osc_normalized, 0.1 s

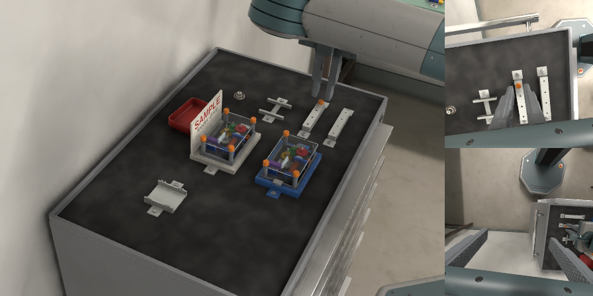R 471 -226 416, 0 0 -100, 0 100 0, 128. L 503 69 52, 0 0 -100, -100 -9 0, 20. Base. Camera 121 1153 858, 38 -65 -66, -85 -53 3

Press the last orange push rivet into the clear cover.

[0.000, 0.000, 0.000, 0.000, 0.000, 0.000, -1.00, 0.001, -0.002, -0.003, 0.000, 0.000, 0.000, 0.68, 0.000, 0.000, 0.000]
